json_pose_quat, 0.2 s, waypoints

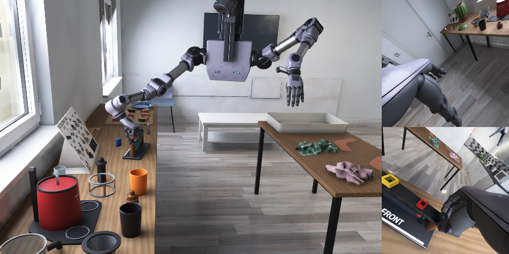R 483 -506 120, 0 -1 -100, -10 99 -1, 24, tips 15 28 124, 22 67 125, 5 65 125, -11 40 66, -27 37 59. L 517 347 406, 0 0 -100, -100 0 0, 96, tips 15 12 123, 26 -105 124, 5 -106 125, -16 -106 122, -40 -102 103. Base. Camera 2255 115 743, -95 -15 -28, -16 99 3
{"right": {"position": [0.483, -0.506, 0.120], "rotation": [0.002, -0.051, 0.999, -0.005], "gripper": 0.024, "thumb": [0.015, 0.028, 0.124], "index": [0.022, 0.067, 0.125], "middle": [0.005, 0.065, 0.125], "ring": [-0.011, 0.040, 0.066], "little": [-0.027, 0.037, 0.059]}, "left": {"position": [0.517, 0.347, 0.406], "rotation": [0.000, 0.707, -0.707, 0.000], "gripper": 0.096, "thumb": [0.015, 0.012, 0.123], "index": [0.026, -0.105, 0.124], "middle": [0.005, -0.106, 0.125], "ring": [-0.016, -0.106, 0.122], "little": [-0.040, -0.102, 0.103]}, "base": [0.000, 0.000, 0.000]}

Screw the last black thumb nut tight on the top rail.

{"right": {"position": [0.483, -0.508, 0.119], "rotation": [0.001, 0.036, 0.999, -0.005], "gripper": 0.017, "thumb": [0.015, 0.032, 0.124], "index": [0.022, 0.063, 0.125], "middle": [0.005, 0.061, 0.125], "ring": [-0.012, 0.041, 0.065]}}
